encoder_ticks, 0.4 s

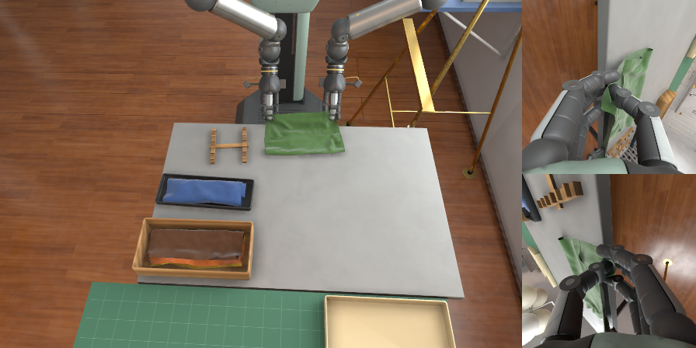R joints 108 6 -124 123 -70 -40 27, 516 -39 796, 67 2 -75, -75 0 -67, 0, tips 0 -4 144, 23 -7 143, 0 10 149, -23 -7 143. L joints 105 43 -122 134 -62 -49 -7, 521 184 810, 67 -2 -74, 74 -1 67, 0, tips 0 7 145, 23 4 143, 0 -7 149, -23 6 143. Torso joints 605. Base. Camera 1456 16 1870, -54 -6 -84, -5 100 -4
3281,2111,634,3449,1249,1593,2360,0,0,-4,144,23,-7,143,0,10,149,-23,-7,143,3239,2533,662,3575,1341,1487,1973,0,0,7,145,23,4,143,0,-7,149,-23,6,143,605,0,0,2048

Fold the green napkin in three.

3295,2135,648,3452,1264,1616,2324,0,0,11,136,23,-7,142,0,-8,142,-23,-8,143,3245,2548,668,3573,1353,1504,1953,0,0,-9,136,23,5,142,0,9,142,-23,6,143,605,0,0,2048
